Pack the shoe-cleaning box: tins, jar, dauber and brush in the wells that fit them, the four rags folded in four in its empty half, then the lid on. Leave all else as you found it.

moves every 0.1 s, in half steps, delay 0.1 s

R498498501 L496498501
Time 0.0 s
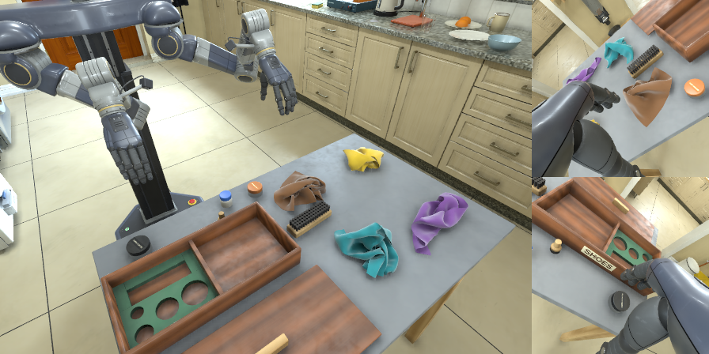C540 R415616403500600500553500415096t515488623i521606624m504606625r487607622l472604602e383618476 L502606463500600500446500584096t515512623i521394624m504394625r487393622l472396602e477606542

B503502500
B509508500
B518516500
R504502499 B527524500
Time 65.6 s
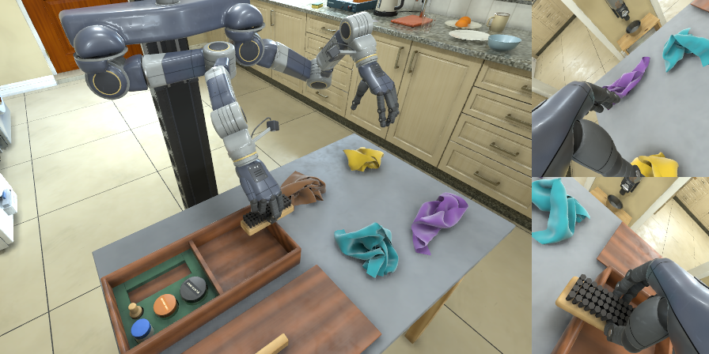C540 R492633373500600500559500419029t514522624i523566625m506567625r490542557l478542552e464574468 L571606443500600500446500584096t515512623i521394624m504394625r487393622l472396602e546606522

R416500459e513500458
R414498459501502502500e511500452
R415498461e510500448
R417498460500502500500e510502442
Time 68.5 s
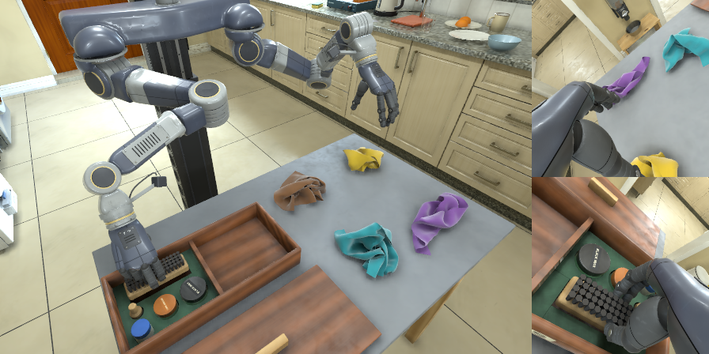C540 R433648343500600500556500417029t514522624i523566625m506567625r490542557l478542552e462583420 L571606443500600500446500584096t515512623i521394624m504394625r487393622l472396602e546606522

R498508501
R498508501
R498508501
R496510501
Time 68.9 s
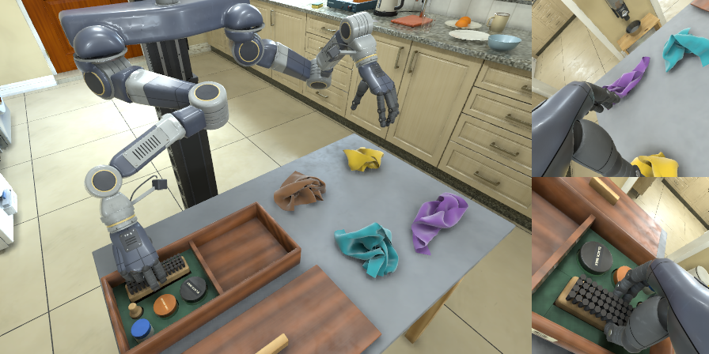C540 R433650343500600500556500417029t514522624i523566625m506567625r490542557l478542552e462584420 L571606443500600500446500584096t515512623i521394624m504394625r487393622l472396602e546606522

R496510501
R496510501
hold
hold
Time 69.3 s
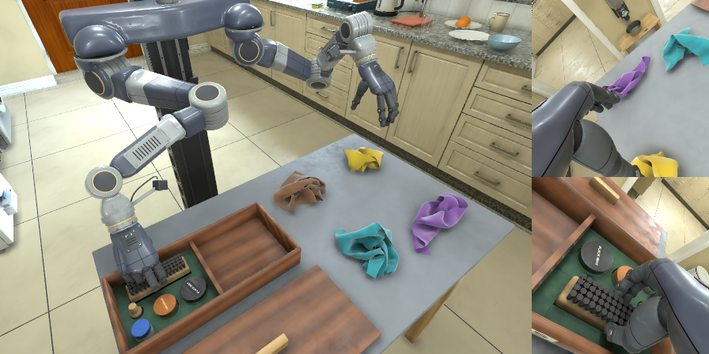C540 R433650343500600500556500417029t514523624i523566625m506567625r490542557l478542552e461585420 L571606444500600500446500584096t515512623i521394624m504394625r487393622l472396602e546606522

R496502501t503518496i499489497m500488495r499501499l500500499
R496496501e499492496
R496496499
R497496499
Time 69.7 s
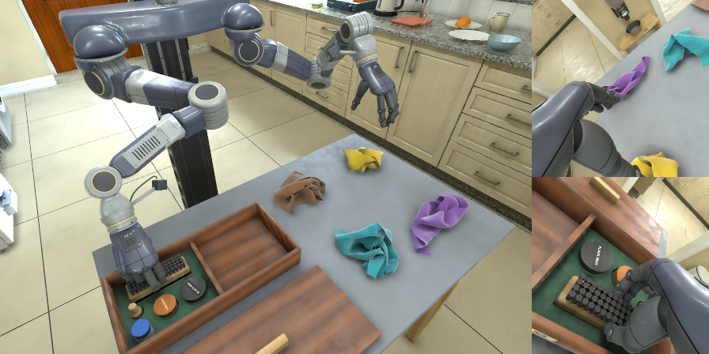C540 R432649343500600500556500417029t515522624i524566625m506567625r490543556l478542551e461584420 L571606443500600500446500584096t515512623i521394624m504394625r487393622l472396602e546606522

R498498501
R498502501
R498504501
R496506501
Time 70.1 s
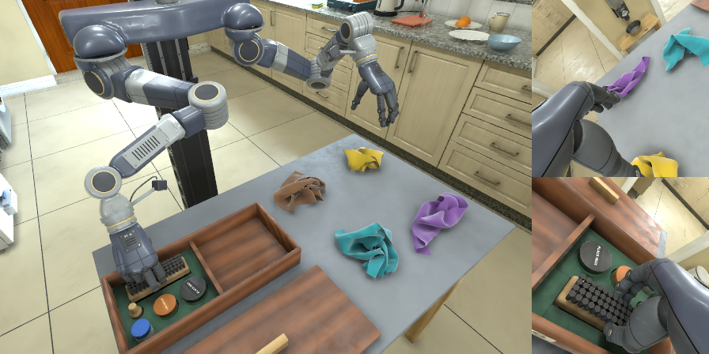C540 R433650342500600500556500417029t515522624i524566625m506567625r490543556l478542551e461584420 L571606443500600500446500584096t515512623i521394624m504394625r487393622l472396602e545606522

R496508501
R496508501
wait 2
R496504501
R496498501
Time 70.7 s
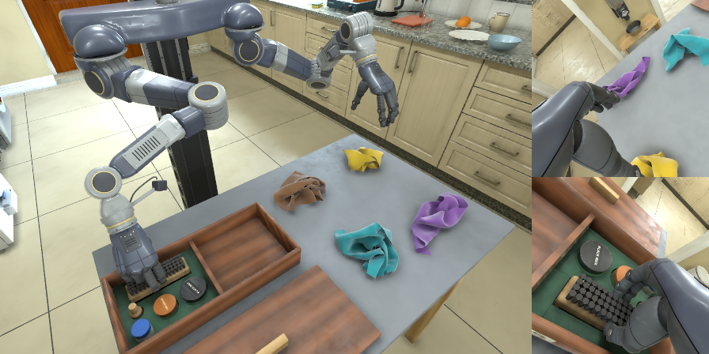C540 R433650342500600500556500417029t515522624i524566625m506567625r490543556l478542551e461584420 L571606443500600500446500584096t515512623i521394624m504394625r487393622l472396602e545606522

R496494501
R496492501
R498492501
hold
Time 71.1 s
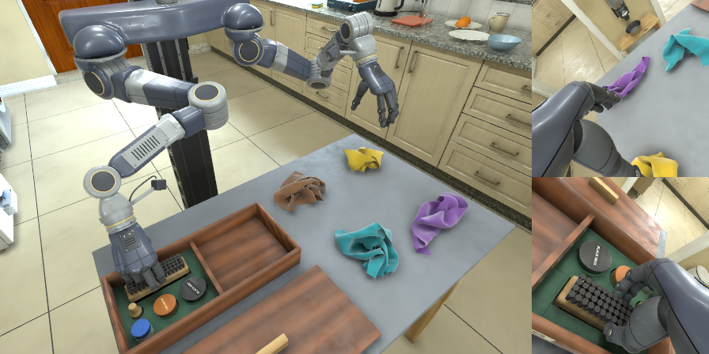C540 R432649342500600500556500417029t515522624i524566625m506567625r490543556l478542551e461584420 L571606443500600500446500584096t515512623i521394624m504394625r487393622l472396602e545606522

R496498499
R496498499
hold
hold
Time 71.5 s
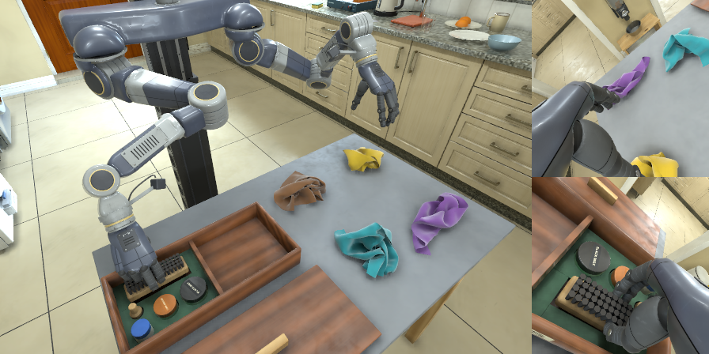C540 R432648342500600500556500417029t515522624i524566625m506567625r490543556l478542551e461584420 L571606443500600500446500584096t515512623i521394624m504394625r487393622l472396602e545606522

R500500500
hold
R498504501
R498506501
R497506499
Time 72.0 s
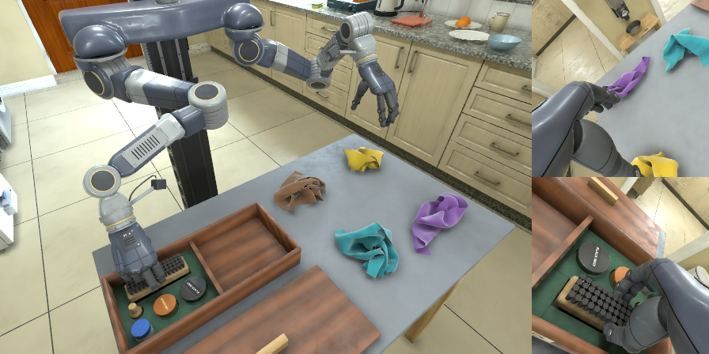C540 R432649342500600500556500417029t515522624i524566625m506567625r490543556l478542551e461584420 L571606443500600500446500584096t515512623i521394624m504394625r487393622l472396602e545606522

R498504501
R496504501
R496506501
R498506501
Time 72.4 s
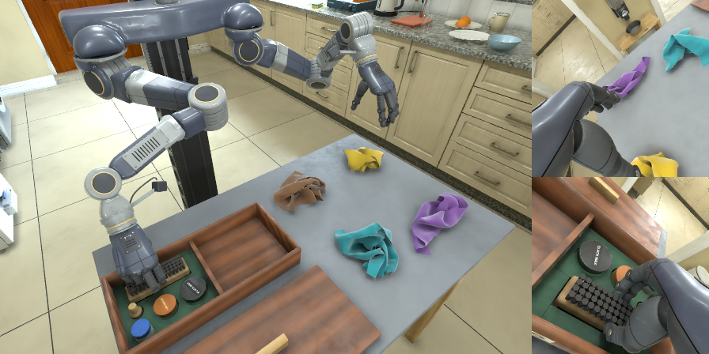C540 R432650342500600500556500417029t515522624i524566625m506567625r490543556l478542551e461585420 L571606443500600500446500584096t515512623i521394624m504394625r487393622l472396602e545606522

R498504501
Rt501519496
R498500501
hold
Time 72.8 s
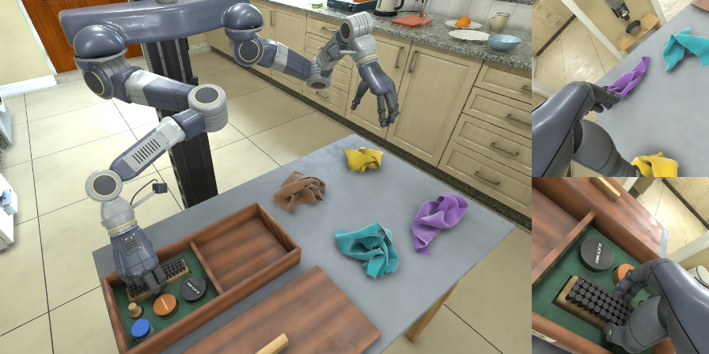C540 R432651342500600500556500417030t515522624i524565625m506567625r490543556l478542551e461586420 L571606443500600500446500584096t515512623i521394624m504394625r487393622l472396602e545606522

hold
R498500501
R496502501
R496502501
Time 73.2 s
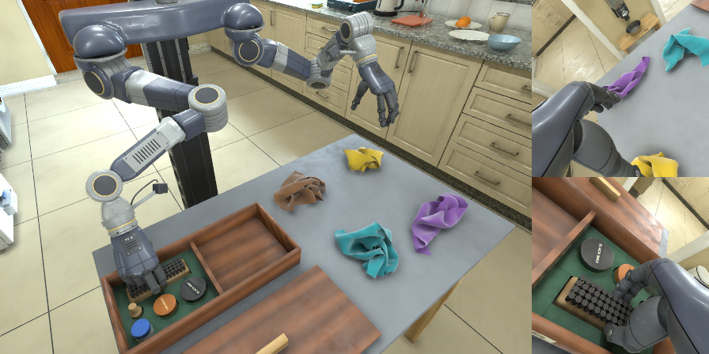C540 R432652342500600500556500417030t514522624i524565625m506567625r490543556l478542551e461586420 L571606443500600500446500584096t515512623i521394624m504394625r487393622l472396602e545606522

hold
R498500501
Re499496496
hold
hold
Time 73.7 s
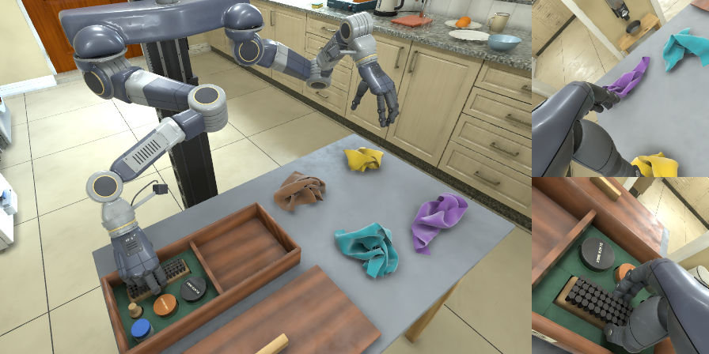C540 R432652342500600500556500417030t514522624i524565625m506567625r490543556l478542551e461586419 L571606443500600500446500584096t515512623i521394624m504394625r487393622l472396602e545606522

Rt502515497i499492498m500491497
Rt501505499i500497499m500497499
Rt500499500i500501500m500501500
Rt500498500i500502500m500502500
Rt500497500i500503500m500504500
Rt500496500i500504500m500505500
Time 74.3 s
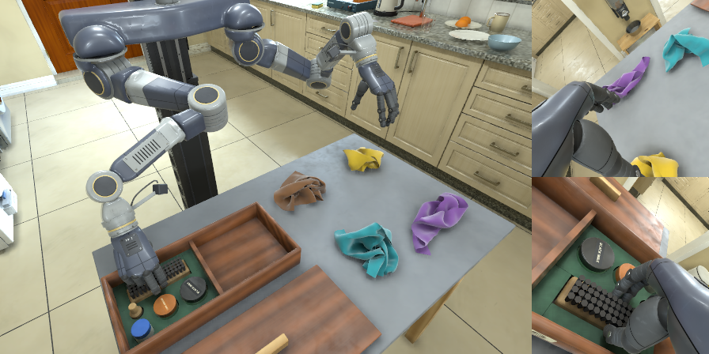C540 R432652342500600500556500417035t515519624i524568625m506569625r490543556l478542551e461585419 L571606443500600500446500584096t515512623i521394624m504394625r487393622l472396602e545606522

Rt500495500i500509500m500508500r500498503l501498503
Rt500498500r501497504l500499503
Rr500498506l500499504
hold
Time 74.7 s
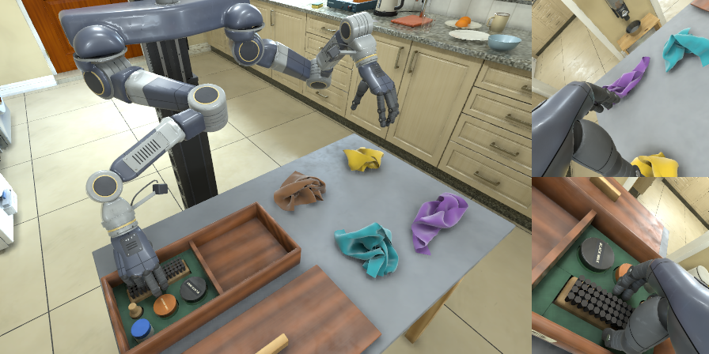C540 R432652342500600500556500417046t514515624i524577625m506577625r490540560l478541554e461585419 L571606443500600500446500584096t515512623i521394624m504394625r487393622l472396602e545606522

hold
Rr500500502l501498503
Rr500500502
Rr500500502l501499503
Rr500500502
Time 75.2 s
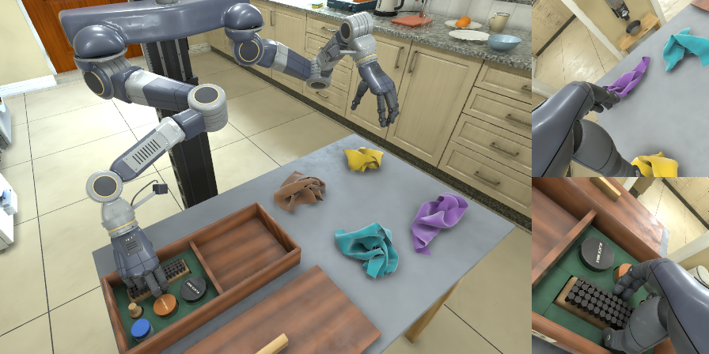C540 R432652342500600500556500417046t514516624i524577625m506577625r490540564l478539558e461585419 L571606443500600500446500584096t515512623i521394624m504394625r487393622l472396602e545606522

R498496501t501501500
R496484501
R497468503
R500460506e506474504
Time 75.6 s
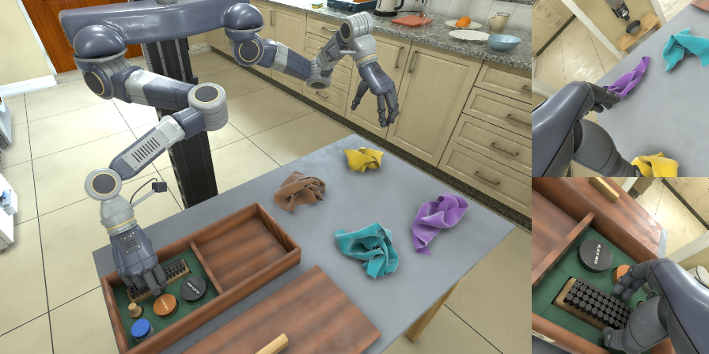C540 R432650342500600500556500417046t515516624i524577625m506577625r490540566l479539559e461585420 L571606443500600500446500584096t515512623i521394624m504394625r487393622l472396602e545606522

R503456509
R507452515
R513450521
R515446525e510470528
